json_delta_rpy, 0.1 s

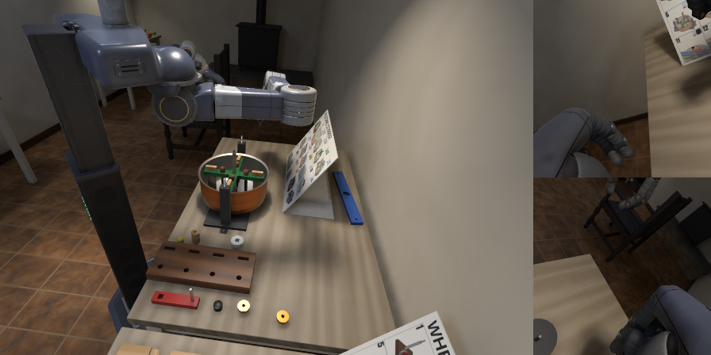R 516 -9 216, 8 -1 -100, 31 95 1, 0, tips 21 44 81, 17 48 125, 6 44 75, -10 41 66, -23 39 60. L 471 271 244, 0 0 -100, -94 34 0, 24, tips 15 -27 124, 23 -66 126, 7 -66 126, -10 -40 66, -21 -39 60. Base. Camera -172 -850 696, 54 61 -57, 78 -63 7

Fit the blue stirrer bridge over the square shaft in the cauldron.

{"right": {"position": {"x": 3.1, "y": -23.3, "z": 6.0}, "rotation": {"roll": -0.5, "pitch": -0.9, "yaw": -1.1}}, "left": {"grip": 0.26}}
